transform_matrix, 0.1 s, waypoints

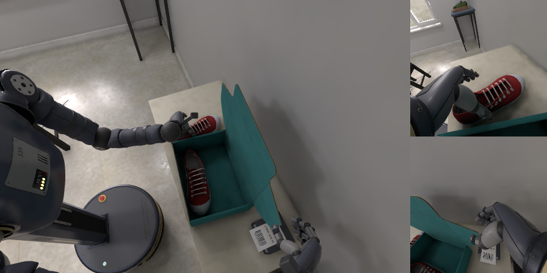R 717 -291 349, 1 72 -70, 100 0 1, 36, tips 15 21 124, 21 72 125, 4 73 125, -12 73 122, -27 75 109. L 558 224 111, 43 6 -90, 16 -99 1, 96, tips 15 9 124, 21 -102 125, 4 -102 125, -13 -104 121, -28 -101 104. Base. Camera 496 -300 950, 13 47 -88, 97 -26 0
right matrix: -0.008 1.000 0.008 0.717 0.695 0.000 0.719 -0.291 0.719 0.012 -0.695 0.349; gripper: 0.036; thumb: 0.015 0.021 0.124; index: 0.021 0.072 0.125; middle: 0.004 0.073 0.125; ring: -0.012 0.073 0.122; little: -0.027 0.075 0.109
left matrix: 0.887 0.159 0.434 0.558 0.146 -0.987 0.064 0.224 0.439 0.007 -0.899 0.111; gripper: 0.096; thumb: 0.015 0.009 0.124; index: 0.021 -0.102 0.125; middle: 0.004 -0.102 0.125; ring: -0.013 -0.104 0.121; little: -0.028 -0.101 0.104
base: 0.000 0.000 0.000

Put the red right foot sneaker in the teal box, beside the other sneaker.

right matrix: -0.007 1.000 0.007 0.717 0.701 -0.001 0.713 -0.291 0.713 0.010 -0.701 0.349; thumb: 0.015 0.022 0.125; index: 0.021 0.071 0.125; middle: 0.004 0.072 0.125; little: -0.027 0.075 0.110
left matrix: 0.885 0.161 0.437 0.587 0.147 -0.987 0.065 0.229 0.442 0.006 -0.897 0.052; gripper: 0.095; index: 0.021 -0.102 0.126; little: -0.028 -0.102 0.104
base: 0.000 0.000 -0.001
